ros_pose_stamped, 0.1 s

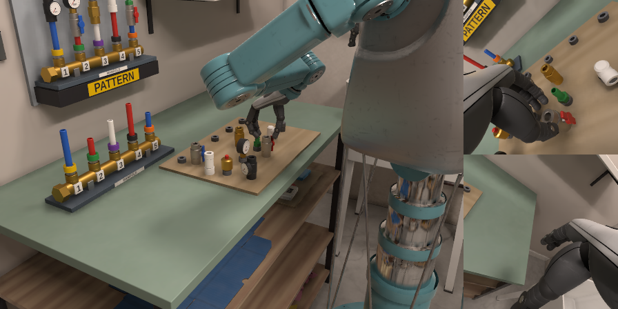R 378 -293 261, 0 0 -100, 100 0 0, 96, tips 15 -12 123, 21 106 124, 4 106 125. L 385 128 77, 0 0 -100, -86 -50 0, 33, tips 15 -23 125, 21 -71 126, 5 -71 126. Base. Camera -410 901 529, 70 -57 -42, -64 -77 -1
right_pose: {position: {x: 0.3779, y: -0.2925, z: 0.2609}, orientation: {x: 0.707, y: 0.707, z: 0.000, w: 0.000}}
right_gripper: {position: 0.0960}
right_thumb: {thumb_x: 0.0150, thumb_y: -0.0120, thumb_z: 0.1231}
right_index: {index_x: 0.0212, index_y: 0.1056, index_z: 0.1243}
right_middle: {middle_x: 0.0040, middle_y: 0.1063, middle_z: 0.1253}
left_pose: {position: {x: 0.3848, y: 0.1282, z: 0.0772}, orientation: {x: 0.867, y: -0.498, z: -0.002, w: 0.001}}
left_gripper: {position: 0.0331}
left_thumb: {thumb_x: 0.0151, thumb_y: -0.0229, thumb_z: 0.1248}
left_index: {index_x: 0.0214, index_y: -0.0707, index_z: 0.1257}
left_middle: {middle_x: 0.0045, middle_y: -0.0713, middle_z: 0.1256}
base: {forward: 0.0000, left: 0.0000, turn_left: 0.000}

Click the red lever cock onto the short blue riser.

left_pose: {position: {x: 0.3857, y: 0.1287, z: 0.0662}, orientation: {x: 0.866, y: -0.499, z: -0.001, w: 0.001}}
left_gripper: {position: 0.0279}
left_thumb: {thumb_x: 0.0151, thumb_y: -0.0269, thumb_z: 0.1248}
left_index: {index_x: 0.0214, index_y: -0.0667, index_z: 0.1257}
left_middle: {middle_x: 0.0045, middle_y: -0.0684, middle_z: 0.1256}
base: {forward: -0.0002, left: -0.0001, turn_left: 0.000}
